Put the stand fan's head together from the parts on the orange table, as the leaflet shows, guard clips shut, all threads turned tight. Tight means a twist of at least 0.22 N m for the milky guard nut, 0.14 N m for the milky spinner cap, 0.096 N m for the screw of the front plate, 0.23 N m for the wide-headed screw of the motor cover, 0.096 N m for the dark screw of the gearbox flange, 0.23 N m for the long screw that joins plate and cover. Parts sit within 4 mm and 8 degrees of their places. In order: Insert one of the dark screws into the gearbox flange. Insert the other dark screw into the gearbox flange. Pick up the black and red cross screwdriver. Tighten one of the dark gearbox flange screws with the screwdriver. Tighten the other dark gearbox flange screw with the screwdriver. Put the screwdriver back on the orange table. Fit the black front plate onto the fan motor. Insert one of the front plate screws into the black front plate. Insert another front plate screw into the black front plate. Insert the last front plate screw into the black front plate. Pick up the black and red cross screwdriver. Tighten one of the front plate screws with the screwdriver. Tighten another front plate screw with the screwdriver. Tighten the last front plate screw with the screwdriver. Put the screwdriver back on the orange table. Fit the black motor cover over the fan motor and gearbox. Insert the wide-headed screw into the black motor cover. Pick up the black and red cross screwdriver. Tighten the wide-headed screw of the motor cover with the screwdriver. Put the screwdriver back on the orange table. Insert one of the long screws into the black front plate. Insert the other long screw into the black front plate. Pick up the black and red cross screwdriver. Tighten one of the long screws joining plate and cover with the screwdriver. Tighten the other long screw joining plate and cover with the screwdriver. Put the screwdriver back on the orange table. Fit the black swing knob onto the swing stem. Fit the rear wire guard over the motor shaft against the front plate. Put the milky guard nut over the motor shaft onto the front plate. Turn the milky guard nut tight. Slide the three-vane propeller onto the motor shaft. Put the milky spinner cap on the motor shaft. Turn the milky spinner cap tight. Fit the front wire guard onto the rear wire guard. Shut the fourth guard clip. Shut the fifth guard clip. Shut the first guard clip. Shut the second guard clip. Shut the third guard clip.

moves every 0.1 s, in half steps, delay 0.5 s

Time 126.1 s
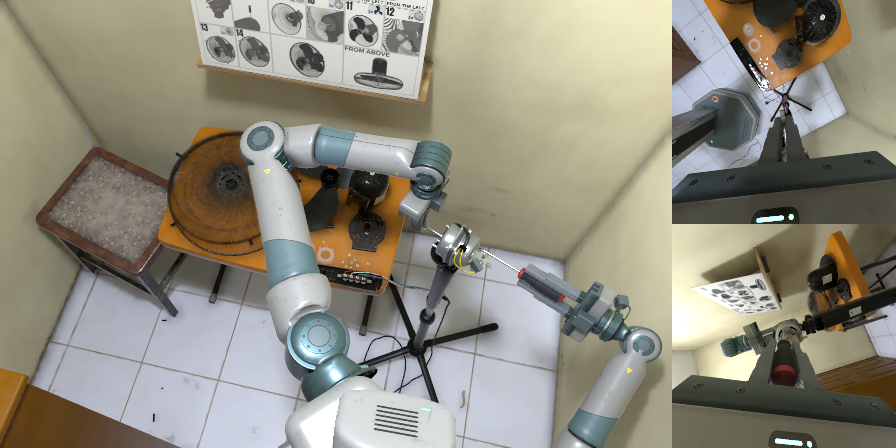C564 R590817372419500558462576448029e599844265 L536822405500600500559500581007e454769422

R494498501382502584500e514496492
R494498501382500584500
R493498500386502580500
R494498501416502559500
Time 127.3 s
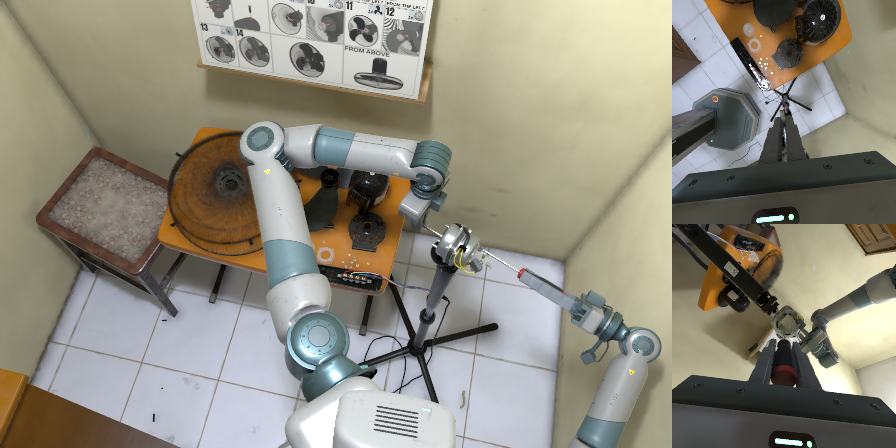C564 R590817371419500559467418454029e605842260 L536822405500600500559500581007e454770422

R507498493570500449500e488502511
R505498496597500431500e483504515
R502498497611500421500
R501496498616500417500
R499496497617500415500e485502517
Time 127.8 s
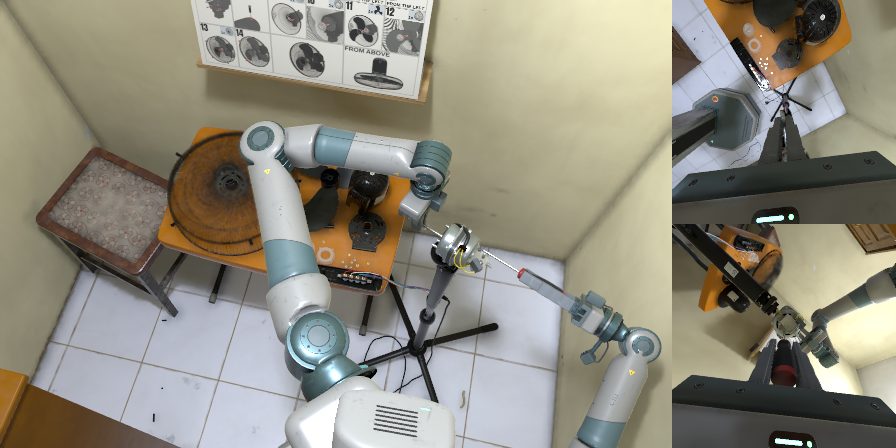C564 R590817371419500559464421450029e605842260 L536822405500600500559500581007e454770422

R499496497617500415500
R499496497618500416500
R499494497618500416500
R499496497618500416500e486500515
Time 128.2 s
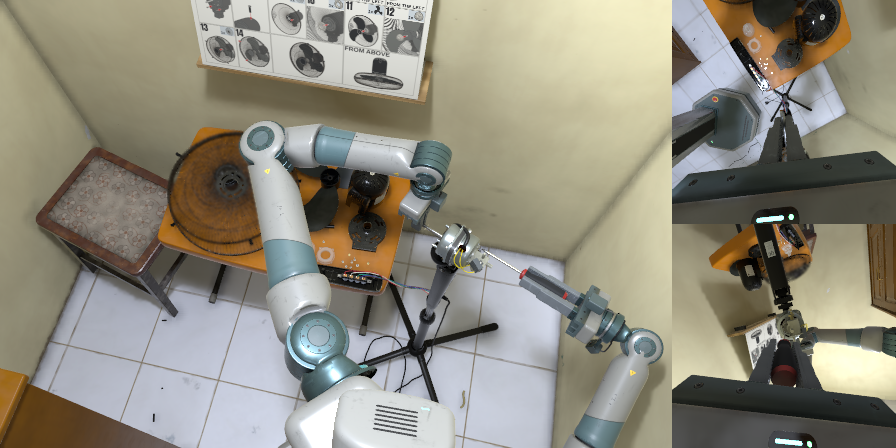C564 R591817371419500559443477421029e603843262 L536822405500600500559500581007e454770422

R499496497618500416500
R499496497618500416500
R498496496617500415500e487500513
R498496496617500415500
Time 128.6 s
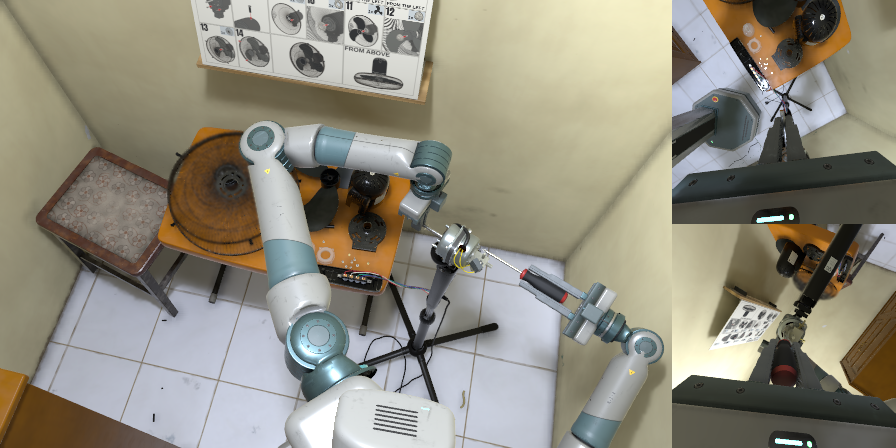C564 R591817371419500559450553431029e601844264 L536822405500600500559500581007e454770422

R498496496618500416500
R498498496618500416500
R498498496618500416500e489500510
R498498496618500416500
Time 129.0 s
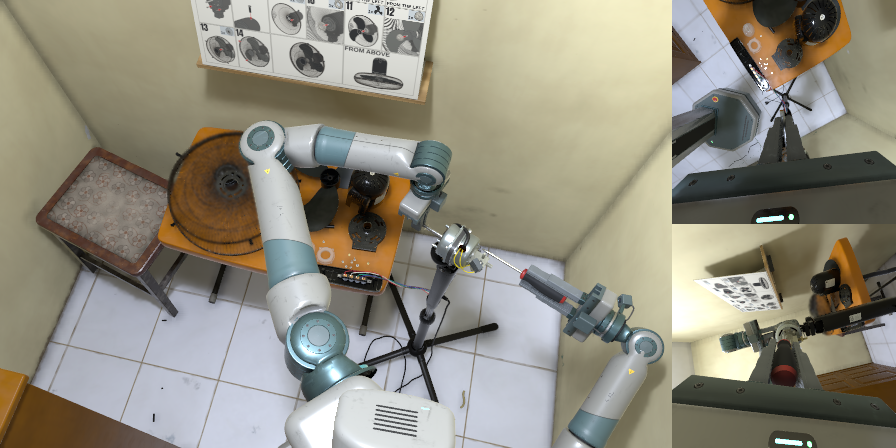C564 R591817371419500558487597482029e599844266 L536822405500600500559500581007e454770422

R498496496620500414500
R498498496620500414500e491500511
R499498494617500415500
R499498494617500415500
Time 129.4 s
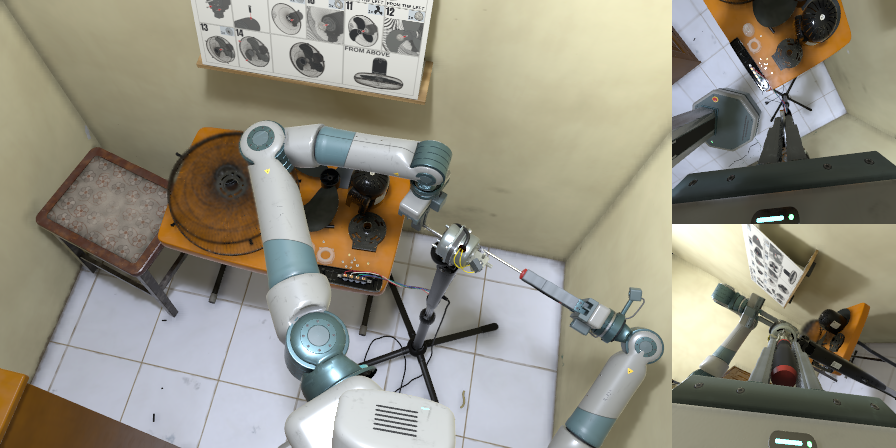C564 R591817371419500558535579550029e597845267 L536822405500600500559500581007e454770422

R500498496617500415500e493498507
R499500497618500416500
R499500497618500416500
R499500497618500416500
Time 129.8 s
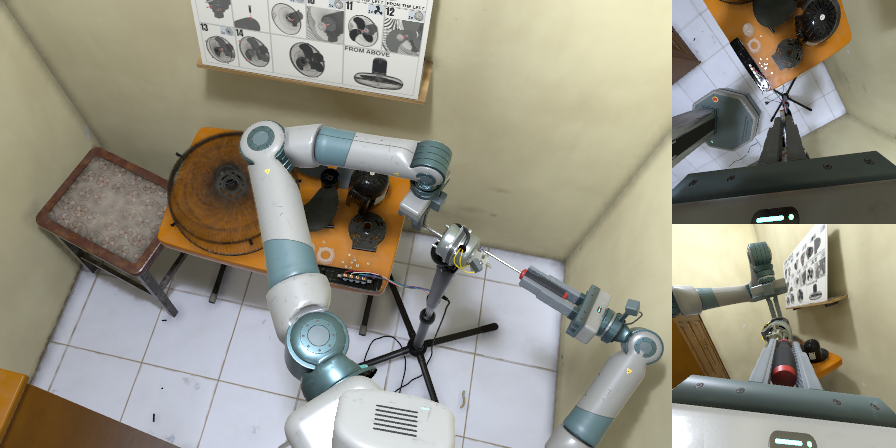C564 R591817371419500558557522579029e595845268 L536822405500600500559500581007e454770422

R499498497618500413500e495498508
R499498497618500413500
R499498497618500413500
R499500497612500419500
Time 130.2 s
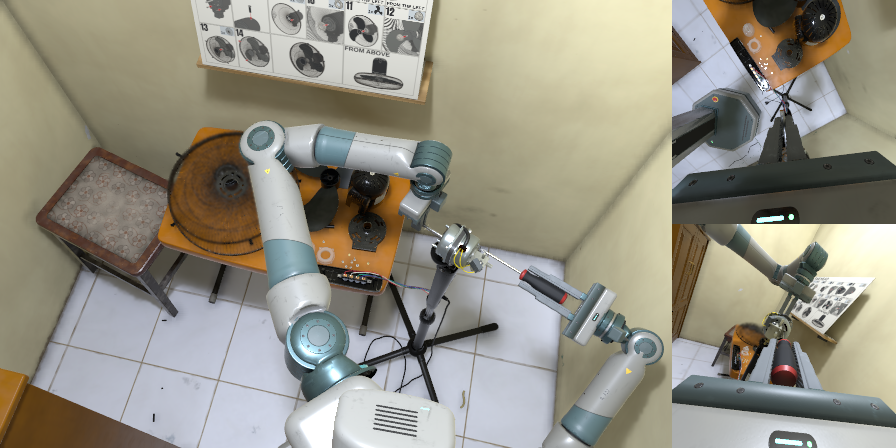C564 R591817371419500558549446568029e594845269 L536822405500600500559500581007e454770422

R499498497582500440500
R499498497547500466500e496496507
hold
R498498499508500495500
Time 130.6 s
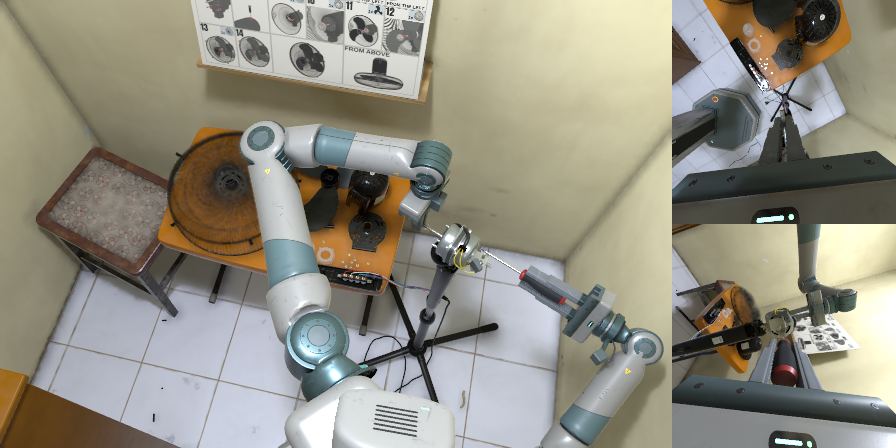C564 R591817371419500559512402517029e594845269 L536822405500600500559500581007e454770422

hold
R499498497
hold
hold
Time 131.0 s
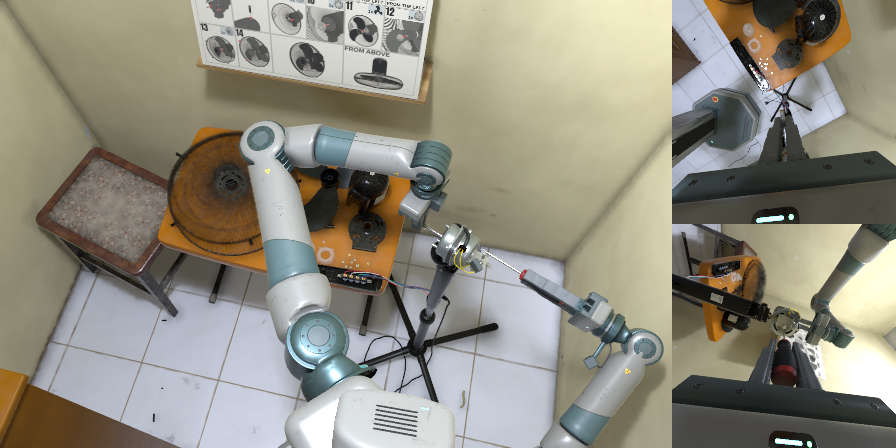C564 R591817371419500559487402482029e593845270 L536822405500600500559500581007e454769422

hold
R497496498
R492496502
R488496504495500504500
R489498503465500525500
R493498500430500551500
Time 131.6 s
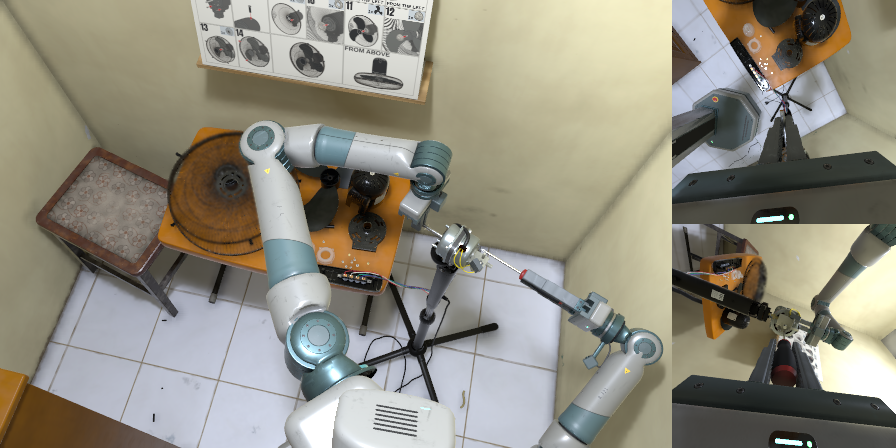C564 R591817371419500559486403481029e593845270 L536822405500600500559500581007e454769422

R494498499403500569500e503498502
R494496499389500579500
R496496500384498583500
R496496500383498585500e505496503
R496496500382498587500
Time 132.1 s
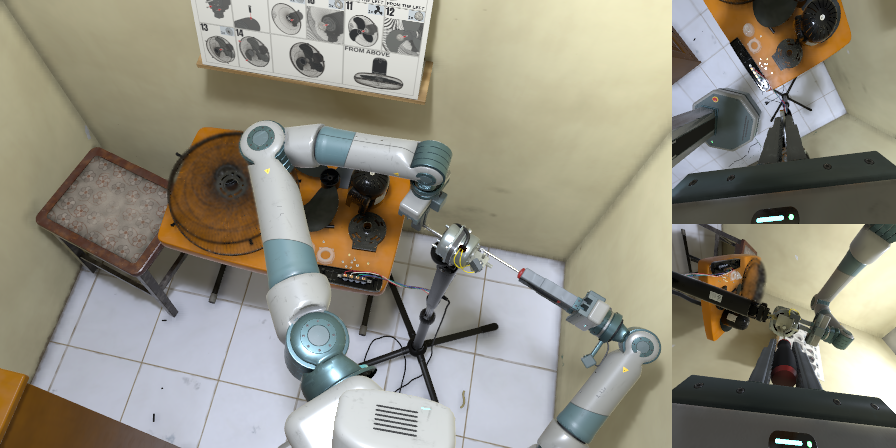C564 R590817371419500559493401490029e593845270 L536822405500600500559500581007e454769422

R494496499380500586500
R494496499380500586500e504496500
R493496500382500584500
R494496501383500585500
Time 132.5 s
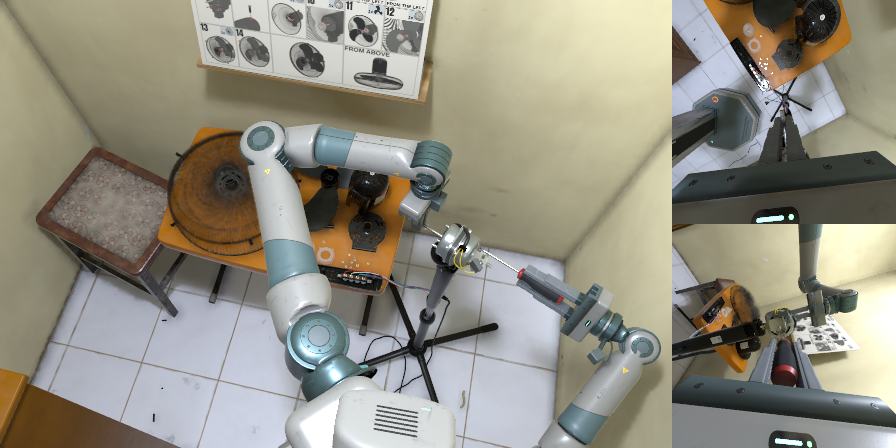C564 R590817371419500559533417545029e593845269 L536822405500600500559500581007e454770422

R494496501382500587500e505494503
R494496501382500587500
R494496501382500587500
R494496501382500587500e506496501
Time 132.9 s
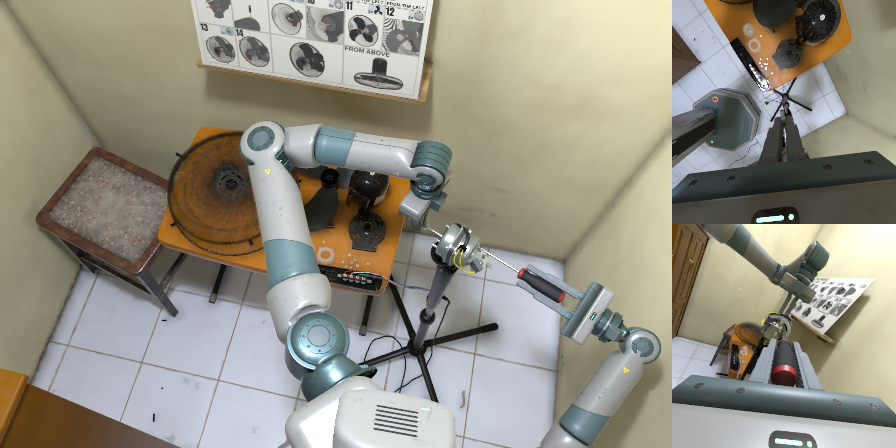C564 R590817371419500559558481579029e594845269 L536822405500600500559500581007e454770422

R494496501382500587500
R494496501383500585500
R494496501383500585500e507496500
R494496501383500585500
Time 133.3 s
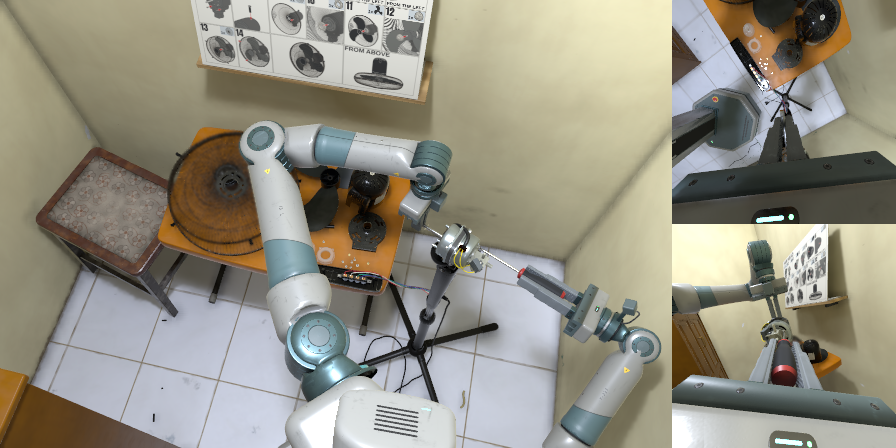C564 R590817371419500559548556567029e595845268 L536822405500600500559500581007e454769422

R494496501380500586500
R494496501380500586500e507496500
R494496501380500586500
R494498501382500587500
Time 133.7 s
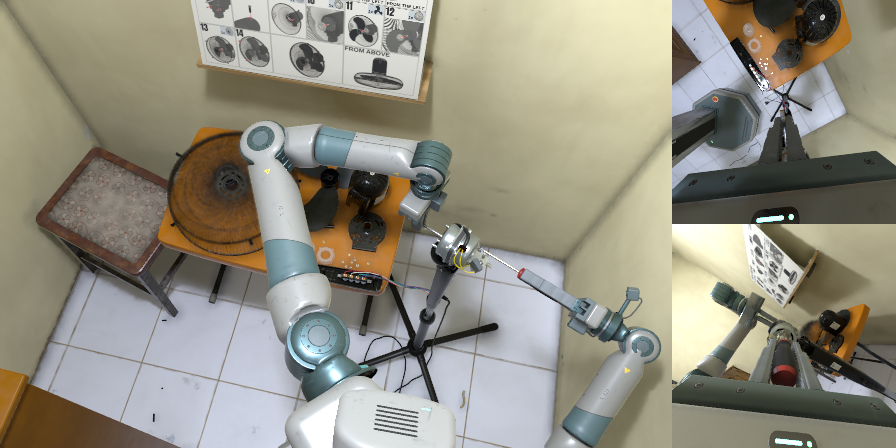C564 R590817372419500559511598515029e597845267 L536822405500600500559500581007e454769422

R494498501382500587500
R494498501383500585500e509496496
R494498501382500584500
R494496501382500584500
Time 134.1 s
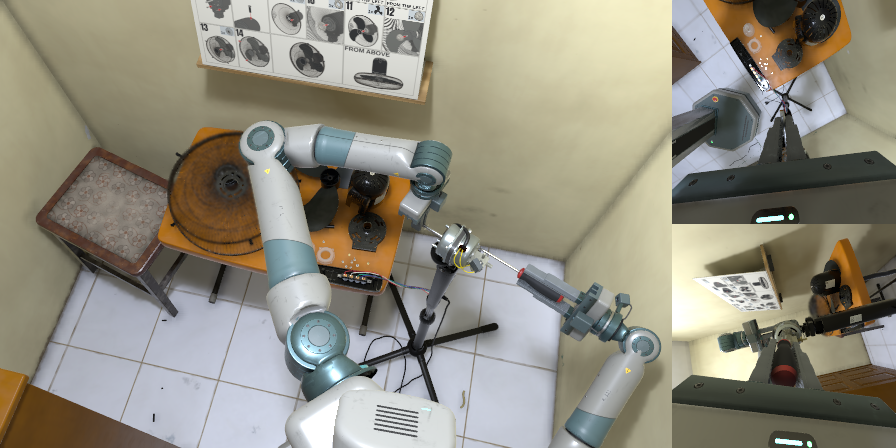C564 R590817372419500559467582454029e598844266 L536822405500600500559500581007e454770422

R493498500380500586500e510496495
R494498499380502586500
R494498499386500580500
R493496500416500559500
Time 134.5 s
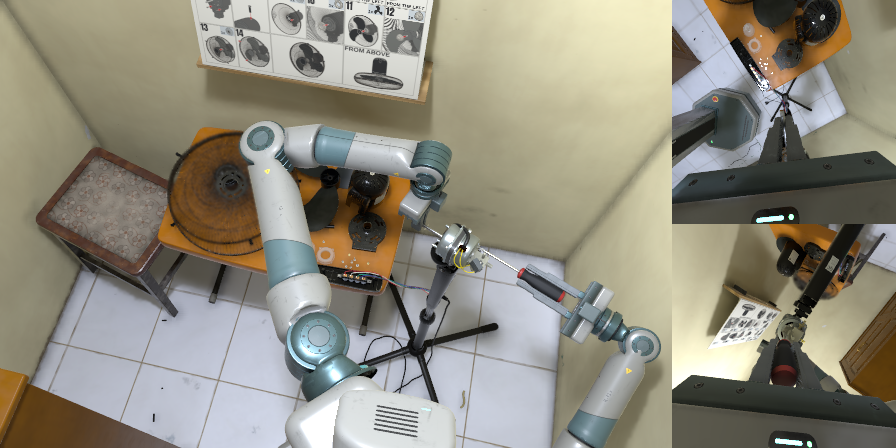C564 R590817372419500558442508419029e600844264 L536822405500600500559500581007e454770422

hold
R494498501
R494498501492500505500
hold
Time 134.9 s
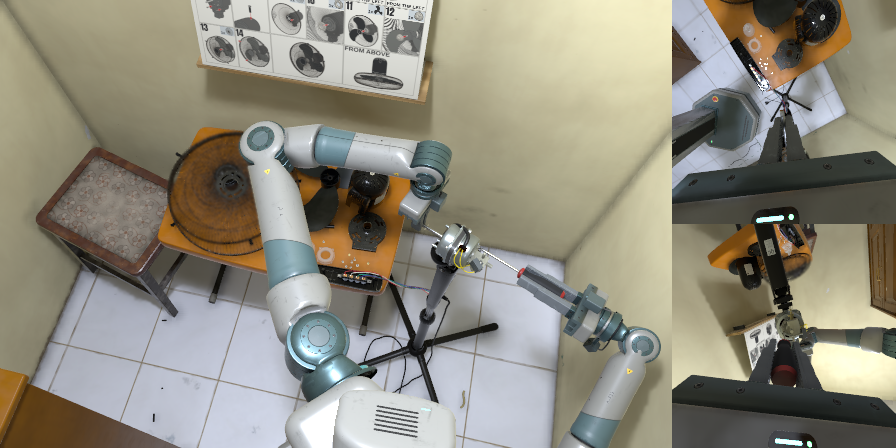C564 R590817372419500559455435438029e602844262 L536822405500600500559500581007e454770422

hold
R500498496
R505498492505500496500
R508498491535500475500e494500506
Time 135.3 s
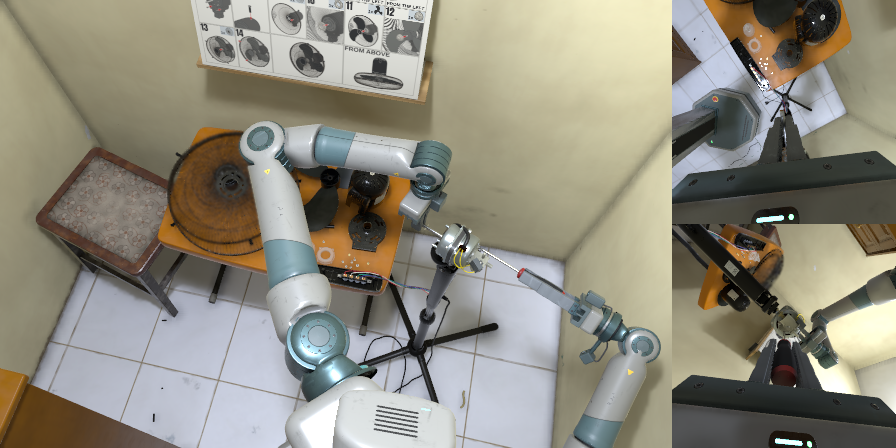C564 R590817372419500559466418453029e603843262 L536822405500600500559500581007e454770422

R507498493570500449500e489500510
R503496495597500431500e486502515
R502496497611500421500
R501496498616500417500
R501496498617500415500e486500515
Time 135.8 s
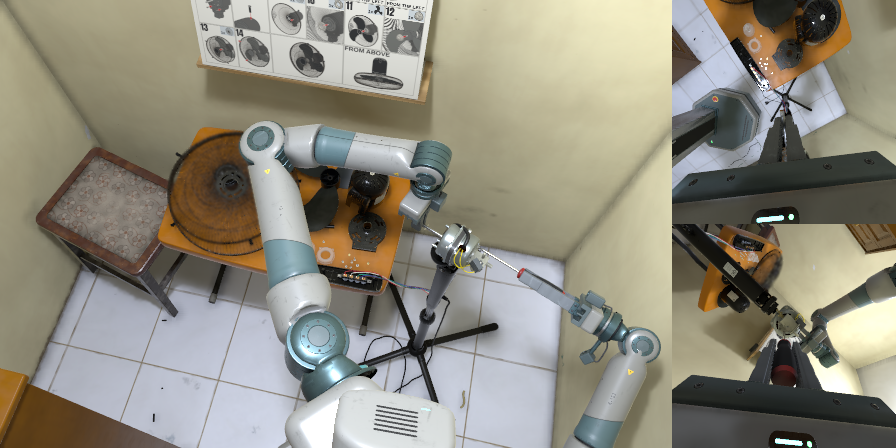C564 R590817371419500559466419453029e603843261 L536822405500600500559500581007e454770422

R499496497617500415500
R499496497618500416500
R499496497618500416500
R499496497618500416500e487500513
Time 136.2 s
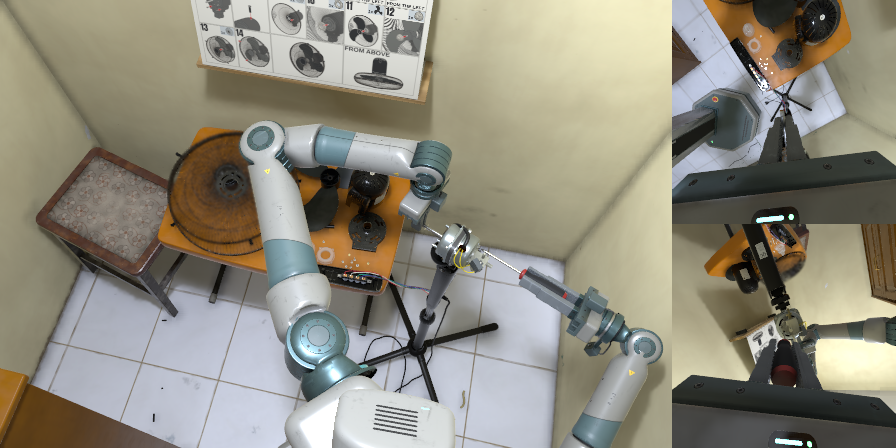C564 R591817371419500559443477421029e601844263 L536822405500600500559500581007e454770422

R498496496618502416500
R498496496618502416500
R499496497618500416500e488500511
R499496497617500415500
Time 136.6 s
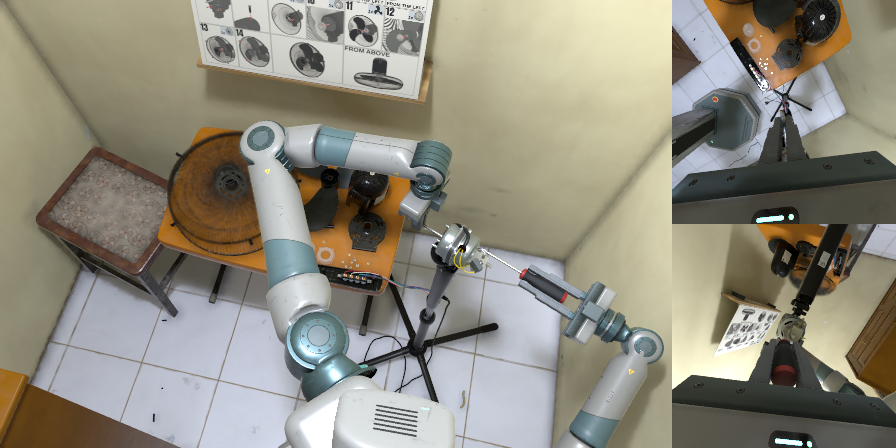C564 R591817371419500559447544427029e600844265 L536822405500600500559500581007e454770422

R499496497618500413500
R498496496618500413500e491498511
R498498496620500414500
R498498496618500416500
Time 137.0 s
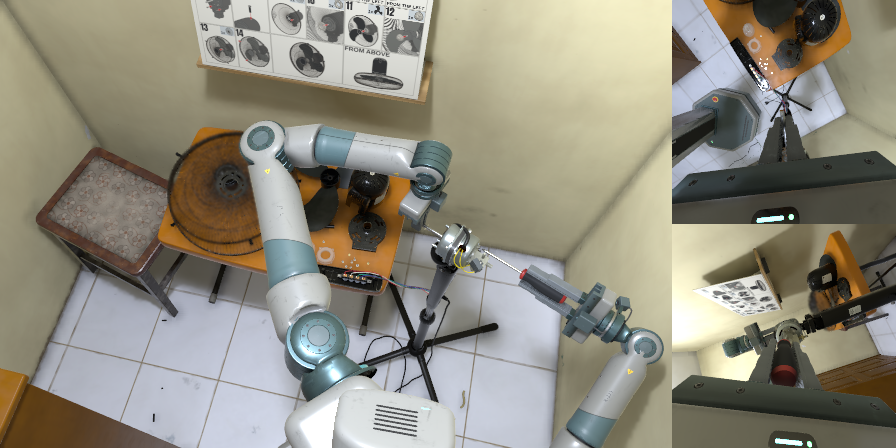C564 R591817371419499559481595474029e597845266 L536822405500600500559500581007e454770422

R498498496618500416500
R499498494618500416500e492498509
R499498494617500415500
R499498494617500415500
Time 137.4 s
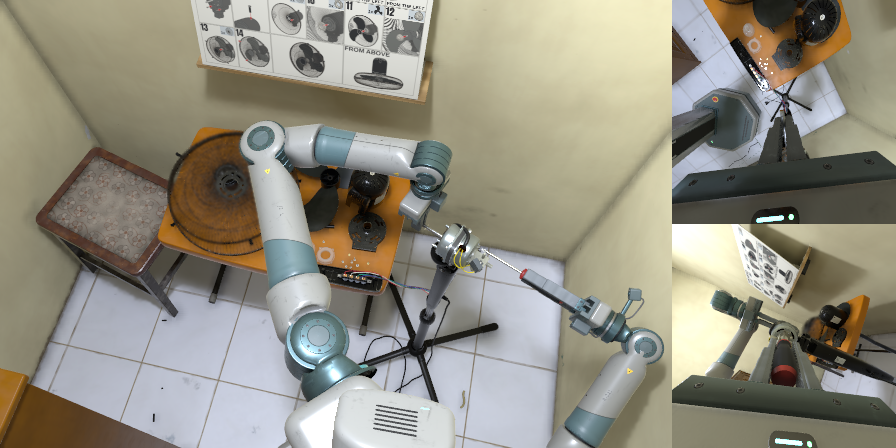C564 R591816371419500559526589536029e596845267 L536822405500600500559500581007e454770422

R499500497617500415500e495498508
R499500497618500416500
R499500497620500414500
R499498497618500413500e495498508
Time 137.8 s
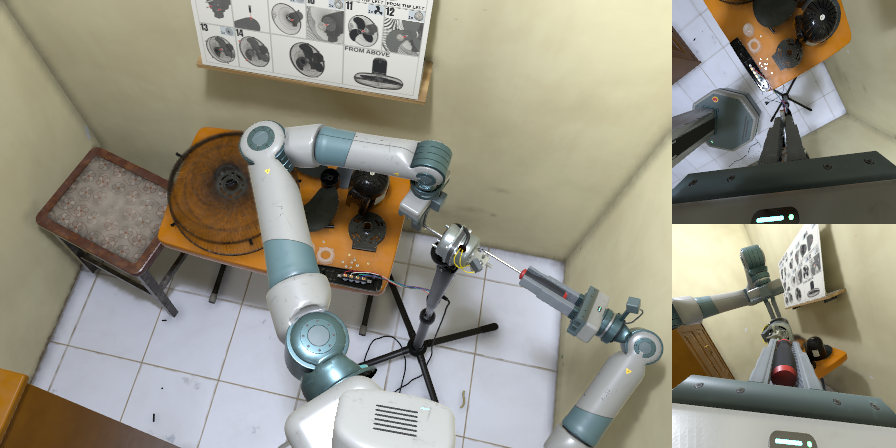C564 R591816371419500559556531577029e595845268 L536822405500600500559500581007e454769422

R499498497618500413500
R499498497617500415500
R499500497617500415500
R499498497612500419500e496498507
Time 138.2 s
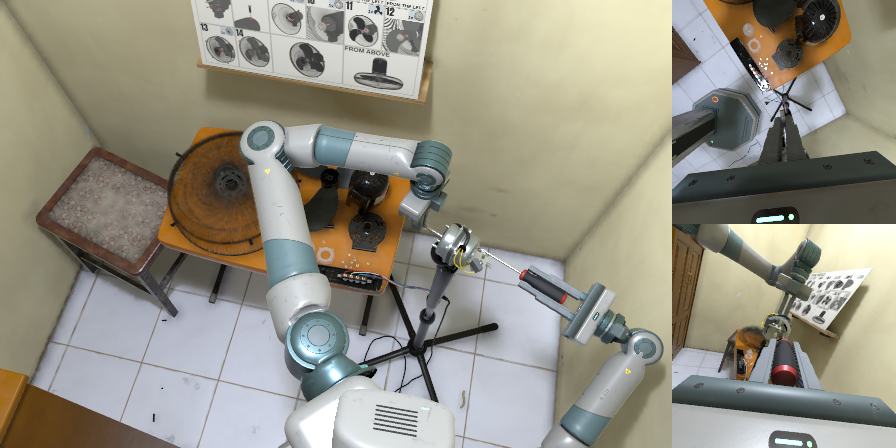C564 R591817371419500559550446568029e594845269 L536822405500600500559500581007e454770422

R499498497582500440500
R498498499548500464500
R499498497521500485500
R499498497
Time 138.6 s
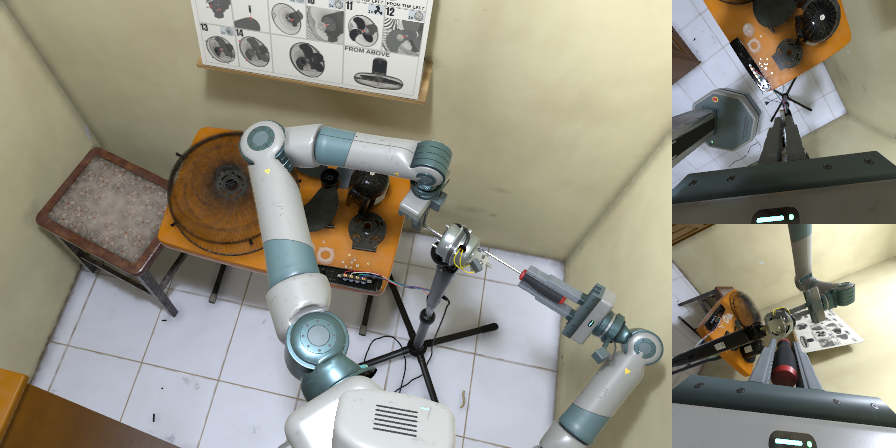C564 R591817371419500559518405525029e593845269 L536822405500600500559500581007e454770422

hold
hold
R497498498
R496498500
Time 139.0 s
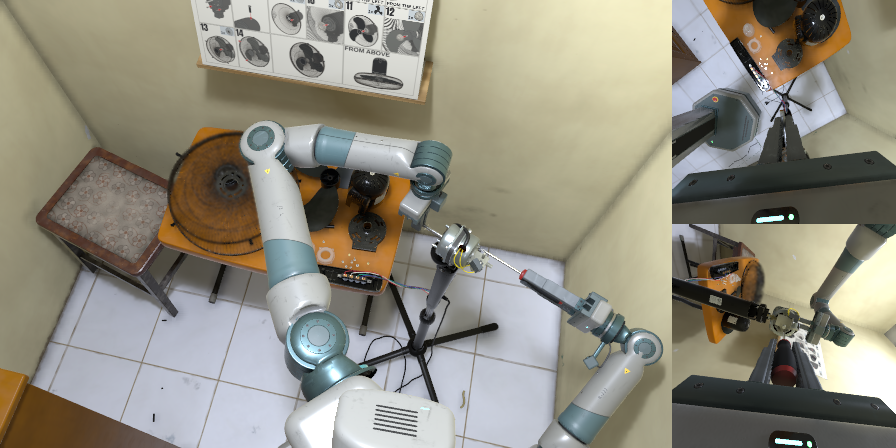C564 R591817371419500559487402483029e593845270 L536822405500600500559500581007e454770422

R491498504
R488496504495500504500e510496495
R491496504465500525500e519496488
R493498500429500550500
R493496500403500569500
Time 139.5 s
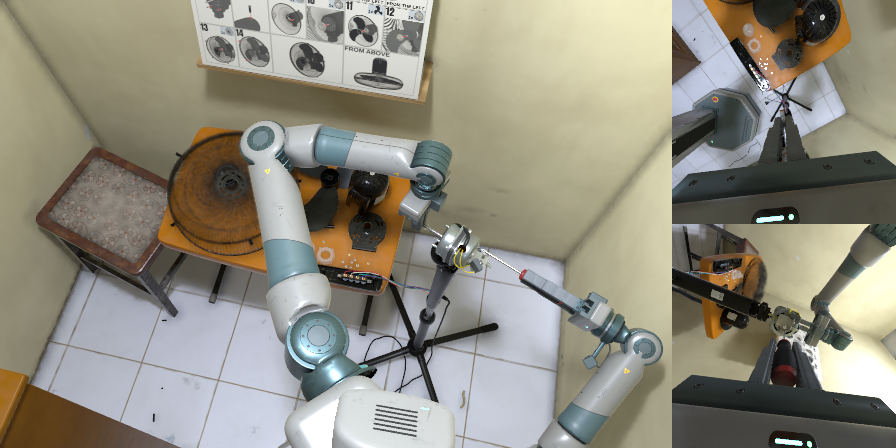C564 R590817371419500559486403481029e592846270 L536822405500600500559500581007e454770422

R493496500389500579500
R493496500384500583500
R493496500383498585500e507494500
R493496500383498585500
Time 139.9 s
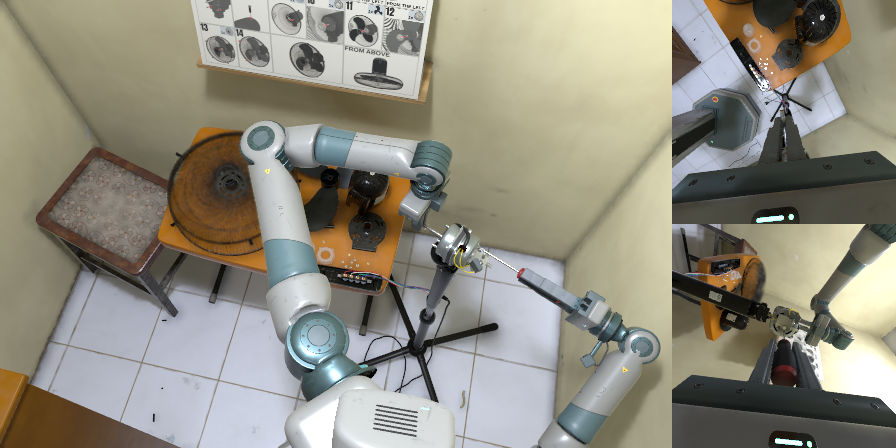C564 R590817371419500559493401490029e594845268 L536822405500600500559500581007e454770422

R493496500382498584500
R493496500380498586500e507496500
R493496500380500586500
R493496500380500586500
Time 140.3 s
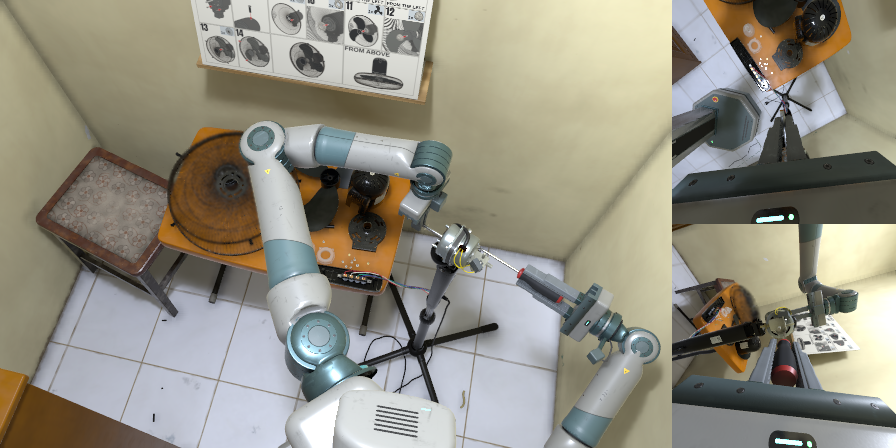C564 R590817371419500559533417545029e596845266 L536822405500600500559500581007e454770422

R493496500380500586500
R493496500380498586500e508492498
R494496501381500588500
R494496501381500588500
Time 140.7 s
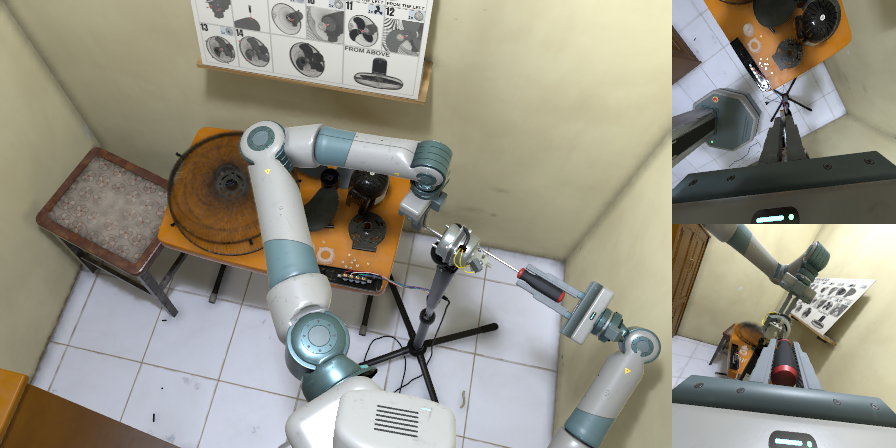C564 R590817371419500559558480579029e598845266 L536822405500600500559500581007e454770422

R493496500382500587500
R493496500382500587500e512494496
R494496501382500587500
R493496503383498585500
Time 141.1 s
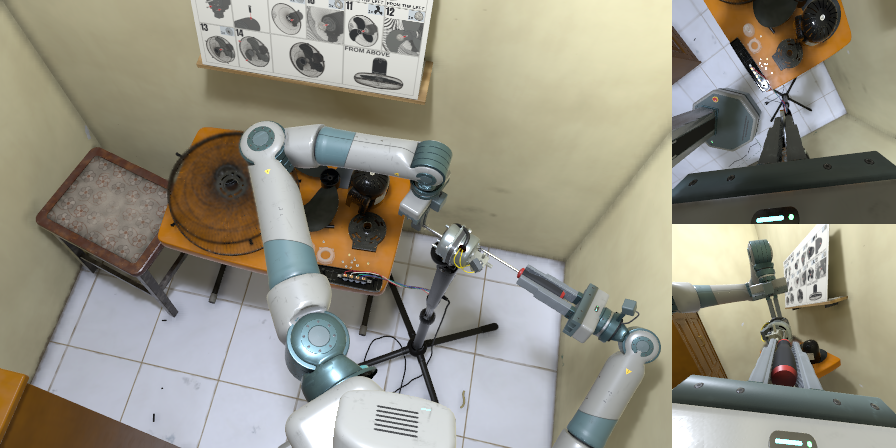C564 R590817372419500559549556567029e600844264 L536822405500600500559500581007e454770422

R493496503382498587500
R492496502380500586500e514492497
R493496500379500587500
R493496500380500586500
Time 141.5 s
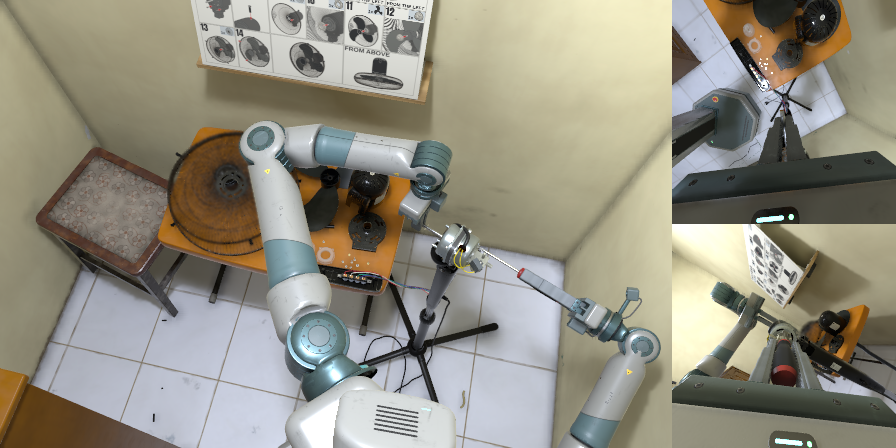C564 R590817372419500559511598515029e602844262 L536822405500600500559500581007e454769422

R493498500382500587500
R492498502383500585500
R492498502380500586500e519488493
R492496502382500584500
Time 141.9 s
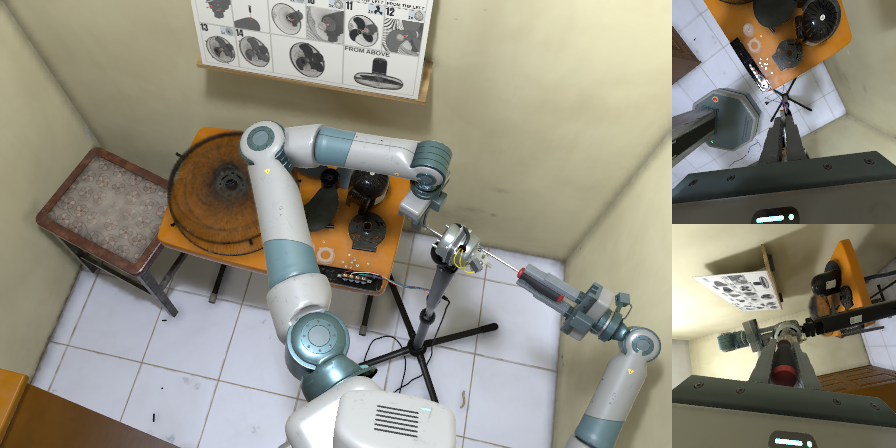C564 R590817372419500559467583455029e604843261 L536822405500600500559500581007e454770422

R492496502380500586500
R492498502380500586500
R492498502385500582500e519486493
R492498502415500560500
